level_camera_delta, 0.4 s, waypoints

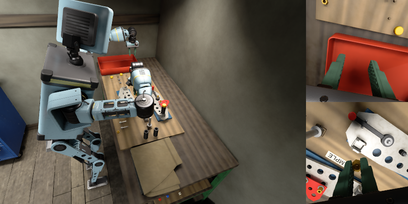R -55 712 870, 0 100 0, -93 0 36, 13. L -141 700 1454, 0 100 0, -94 0 -33, 40. Base. Camera 903, 6 67 74, 100 -9 0

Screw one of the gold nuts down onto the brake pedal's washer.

R431555537500450501487 L500500500500500500500
